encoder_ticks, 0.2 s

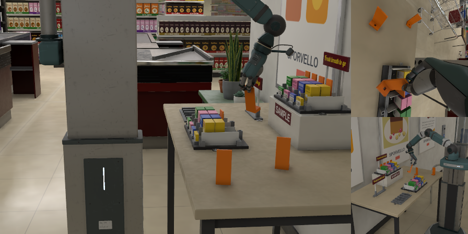R joints 103 59 70 76 116, -41 -525 1065, 55 -2 -83, -57 73 -39, 2, tips 15 37 125, 21 54 126, 4 54 126. Torso joints 859. Base. Camera -1610 -104 1348, 97 -9 -24, -9 -100 1
3224,2721,2844,2918,3367,2,15,37,125,21,54,126,4,54,126,859,0,0,2048

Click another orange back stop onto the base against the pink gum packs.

3215,2776,2755,3052,3574,0,16,44,123,20,51,125,4,52,125,859,0,0,2048
